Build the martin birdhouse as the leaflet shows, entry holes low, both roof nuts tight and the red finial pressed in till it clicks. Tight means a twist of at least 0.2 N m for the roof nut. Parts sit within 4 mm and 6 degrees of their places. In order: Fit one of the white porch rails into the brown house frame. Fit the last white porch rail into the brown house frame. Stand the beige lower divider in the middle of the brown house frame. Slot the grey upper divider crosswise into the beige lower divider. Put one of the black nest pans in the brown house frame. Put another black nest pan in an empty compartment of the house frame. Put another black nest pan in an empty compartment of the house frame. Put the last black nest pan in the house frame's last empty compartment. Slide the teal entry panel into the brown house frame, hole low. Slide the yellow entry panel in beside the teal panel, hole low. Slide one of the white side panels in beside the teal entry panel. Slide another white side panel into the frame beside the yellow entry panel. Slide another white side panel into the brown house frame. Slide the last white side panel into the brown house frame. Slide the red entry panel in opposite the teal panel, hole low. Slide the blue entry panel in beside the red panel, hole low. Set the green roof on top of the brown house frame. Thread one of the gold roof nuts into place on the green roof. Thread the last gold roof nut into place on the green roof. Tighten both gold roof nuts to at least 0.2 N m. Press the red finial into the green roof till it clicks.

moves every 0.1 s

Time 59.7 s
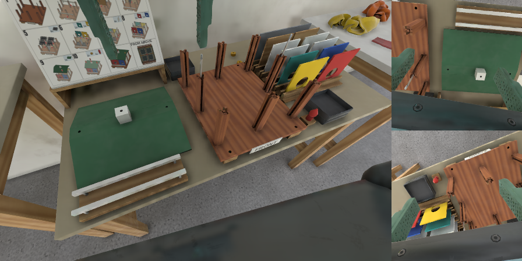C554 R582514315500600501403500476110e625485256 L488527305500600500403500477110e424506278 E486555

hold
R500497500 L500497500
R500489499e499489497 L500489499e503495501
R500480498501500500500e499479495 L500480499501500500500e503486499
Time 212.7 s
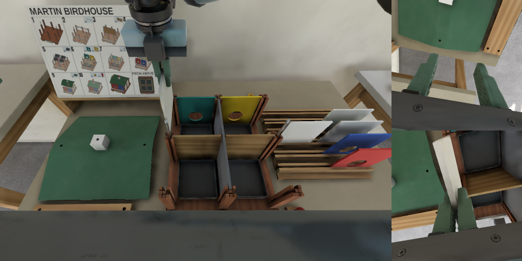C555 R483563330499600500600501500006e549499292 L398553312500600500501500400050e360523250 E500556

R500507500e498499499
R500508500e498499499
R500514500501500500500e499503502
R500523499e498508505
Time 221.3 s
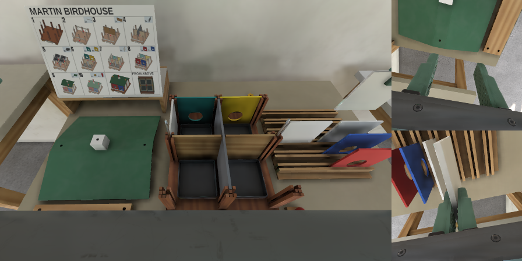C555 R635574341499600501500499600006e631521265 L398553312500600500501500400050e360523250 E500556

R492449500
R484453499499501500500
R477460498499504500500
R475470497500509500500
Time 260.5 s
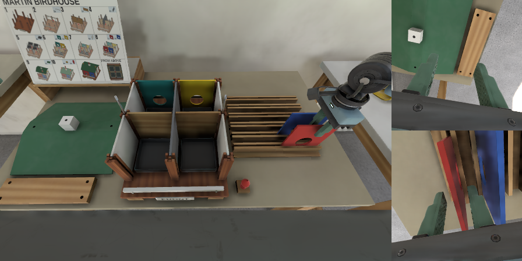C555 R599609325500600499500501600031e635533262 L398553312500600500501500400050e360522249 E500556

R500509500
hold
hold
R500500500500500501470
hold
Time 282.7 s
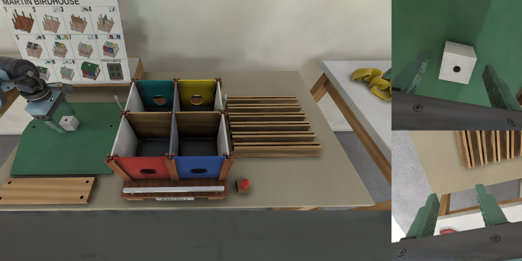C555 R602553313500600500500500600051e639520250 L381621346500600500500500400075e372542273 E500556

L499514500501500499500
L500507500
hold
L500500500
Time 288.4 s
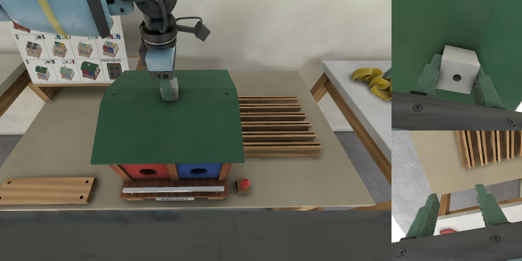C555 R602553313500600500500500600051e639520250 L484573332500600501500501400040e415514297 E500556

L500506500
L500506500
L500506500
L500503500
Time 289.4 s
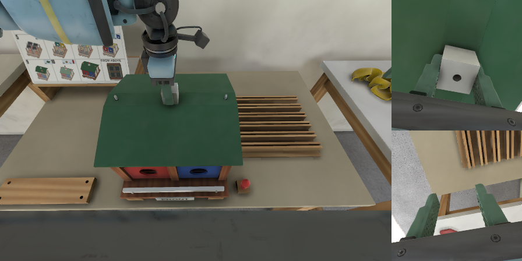C555 R602553313500600500500500600051e639520250 L484577333500600500500500400041e415516298 E500556

hold
hold
hold
hold
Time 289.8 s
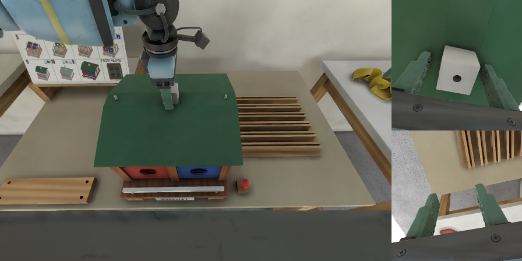C555 R602553313500600500500500600051e639520250 L484577333500600500500500400070e415516298 E500556

L500492500
L500478500e500488496
Re500496499 L500465500500500500475e503481494
L500458500e503478493
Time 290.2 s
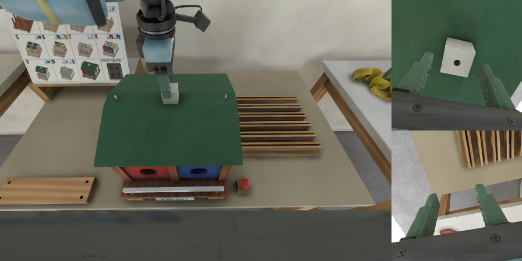C555 R602553313500600500500500600051e639519250 L484566333500600500500500400056e415511297 E500556

L500468500e503487496
L500492500e501497499
L500507500
hold
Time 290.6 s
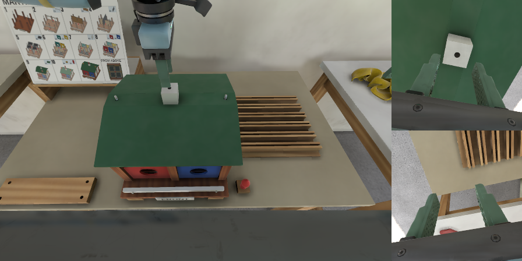C555 R602553313500600500500500600051e639519249 L484562333500600500500500400045e416508296 E500556

hold
hold
B500500499
B503499493
B509498482
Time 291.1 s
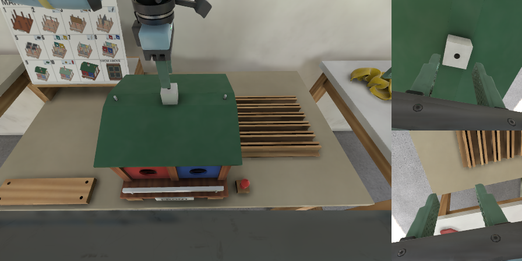C555 R602553313500600500500500600051e639519250 L484562333501600500500500400045e416508296 E500556

B515496469
B521494456
B525492446
B529491438
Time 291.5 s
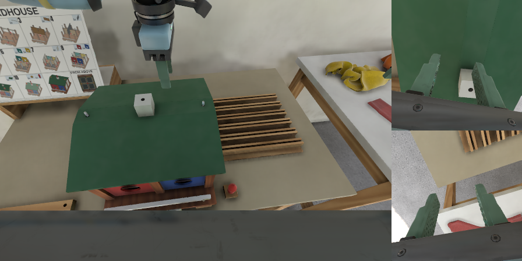C555 R602553313500600500500500600051e639519249 L484562333501600500500500400045e416508296 E500556

L501500500 B532490432
B533489427
B533489427
B533489428
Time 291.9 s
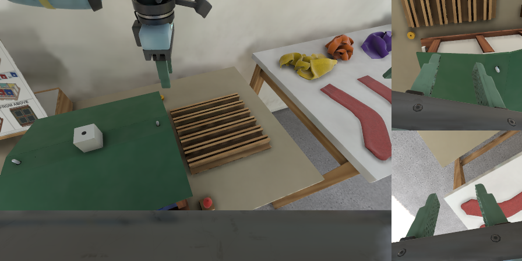C555 R602553313500600500500500600051e641519247 L484562332500600500500500400045e419508300 E500556

B531490432
B529491438
B525493446
B520494456
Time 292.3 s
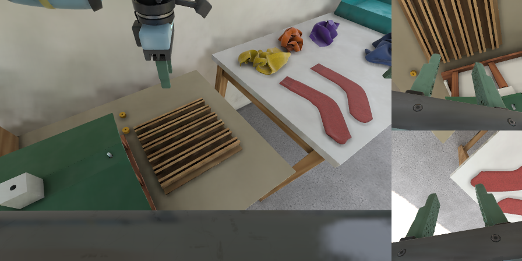C555 R602553313500600500500500600051e638519249 L484562332500600500500500400045e416508295 E500556

B515495467
B509497480
hold
hold
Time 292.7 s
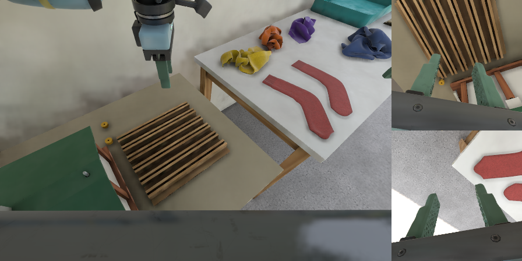C555 R602553313500600500500500600051e638519249 L484562332500600500500500400045e415508295 E500556

hold
hold
hold
L493505503500495500500
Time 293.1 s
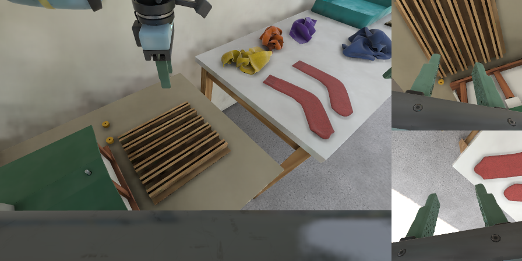C555 R602553313500600500500500600051e638519249 L484562332500600500500500400045e415508296 E500556

L485509504500490500500
L478513506500486500500
L476515507500484500500
L475517508500483500500
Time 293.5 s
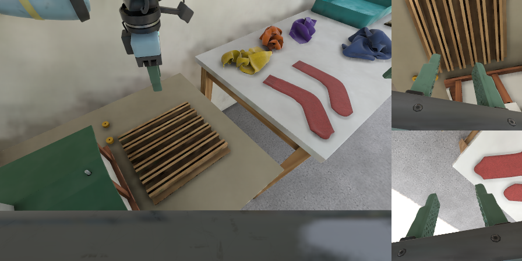C555 R602553313500600500500500600051e639519249 L476567335500600500520500402045e409511295 E500556

L474517508500482500500
L473516508500482500500
L473516507500482500500
L474516507500482500500
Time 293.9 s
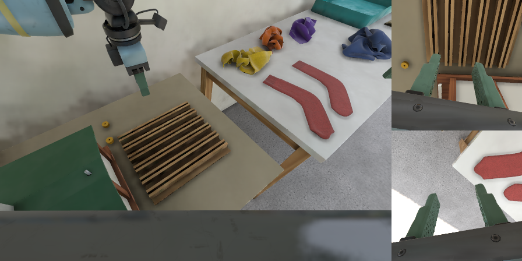C555 R602553313500600500500500600051e639519249 L464575339501600500546500411045e402515293 E500556

L474517508500482500500e486505494
L474517508500482500500e487504494
L474516508500483500500
L473516508500482500500
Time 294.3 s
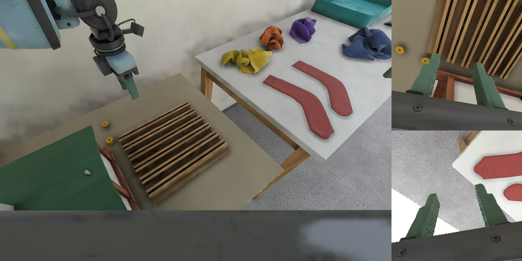C555 R602553313500600500500500600051e638519249 L452582343501600500568500427045e395517290 E500556

L473517508500482500500
L473516508500482500500
L474517508500482500500
L474517508500482500500
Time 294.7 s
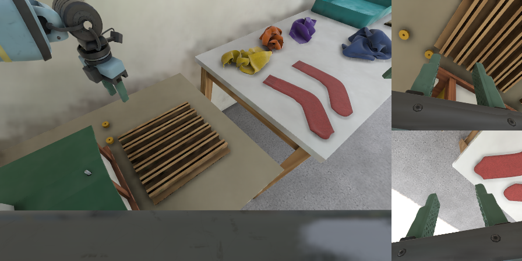C555 R602553313500600500500500600051e639519249 L440590346501600500586499449045e390522288 E500556

L474516508500483500500
L473516508500483500500
L474516508500482500500
L474517507500482501500e496505498
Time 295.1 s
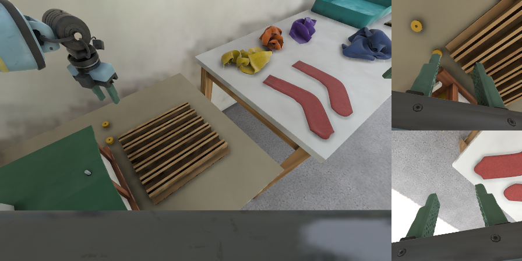C555 R602553313500600500500500600051e639519249 L430596350501600500596499471045e387526286 E500556

L475516507500482501500
L478513507500482500500
L481512505500482500500
L487508504501483500500
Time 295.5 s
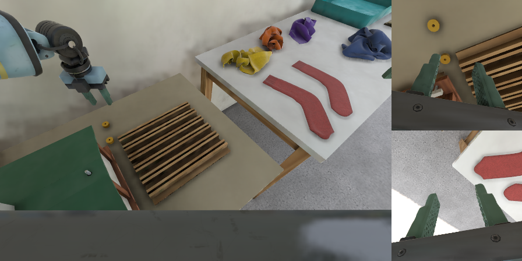C555 R602554313500600500500500600051e639519249 L420603353501600500600499499045e385529286 E500556

L490507503501483500500
L487512504500485500500
L482519505500489500500
L480530506500495500500
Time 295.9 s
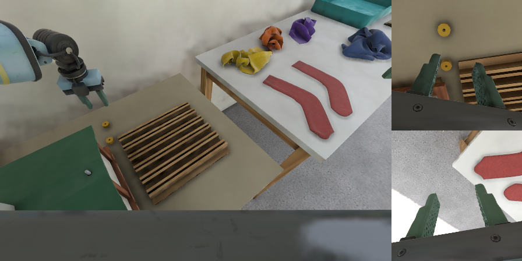C555 R602554313500600500500500600051e638519250 L412609355501600501597499525045e385532286 E500556

L481538506
L487538504
L494530502
L499516500
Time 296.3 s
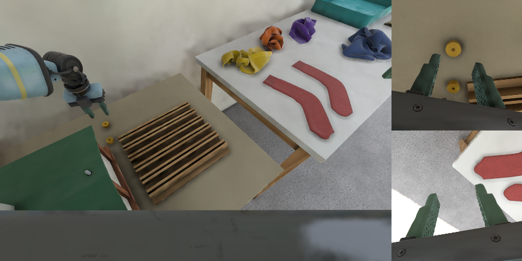C555 R602554313500600500500500600051e639519249 L407625357502600500597498525045e387541288 E500556

L500505500
hold
hold
L499511498
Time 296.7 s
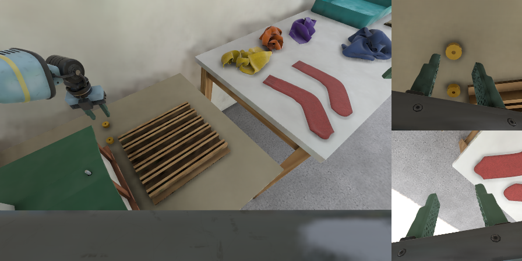C555 R602553313500600500500500600051e639519250 L407626357501600501597498525045e387542288 E500556

L497522497500499501500
L497526498
L499524499500500500500e507511505
L500520499
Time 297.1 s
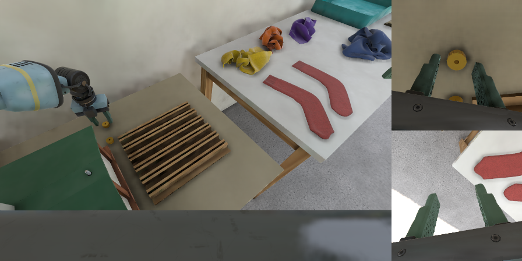C555 R602553313500600500500500600051e639519249 L406635356501600500597499526045e389547289 E500556

L500514500
L500507501
L500503500
hold
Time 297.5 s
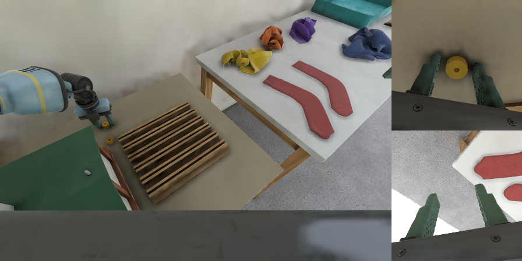C555 R602553313500600500500500600051e639519249 L406640356501600501597499526045e390549289 E500556

L500500500500500500460
L500500500500500500460
L500500500500500500463
hold
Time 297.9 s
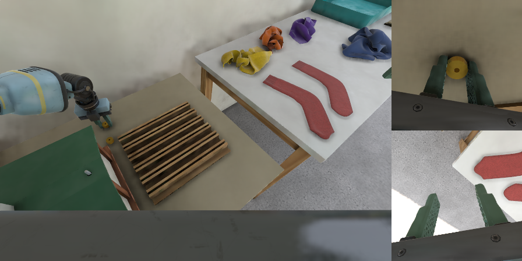C555 R602553313500600500500500600051e639519249 L406640356501600501597499526026e390549289 E500556

L500497500
L500486500
L500472500
L500461500
